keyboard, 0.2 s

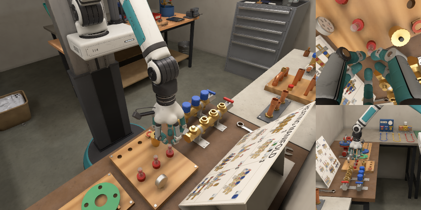R 18 486 443, 6 99 -9, 67 3 74, 26, tips 0 -21 146, 20 -7 147, 13 17 147, -12 17 146, -21 -7 146. Base. Camera 585, -3 61 79, 100 5 0

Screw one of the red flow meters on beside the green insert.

> f5 i3 q4 j2
